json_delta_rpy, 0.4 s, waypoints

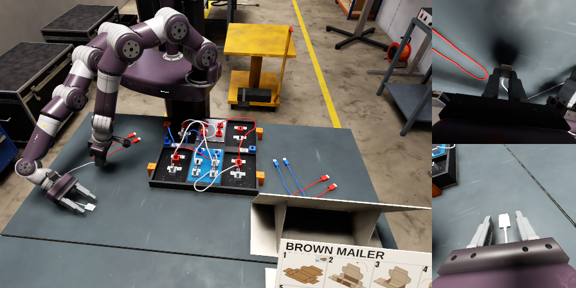R 592 -38 22, -2 82 -57, 100 4 2, 50. L 417 -106 44, 7 -33 -94, 97 26 -1, 23. Base. Camera 936 586 837, -68 -26 -69, -36 93 0

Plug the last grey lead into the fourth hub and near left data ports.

{"right": {"position": {"x": 0.2, "y": -0.2, "z": -3.4}, "rotation": {"roll": 0.0, "pitch": 0.0, "yaw": -0.1}}, "left": {"position": {"x": -0.2, "y": 0.0, "z": 0.1}, "grip": 0.00}, "base": {"forward": -0.1, "left": 0.0, "turn_left": 0.0}}
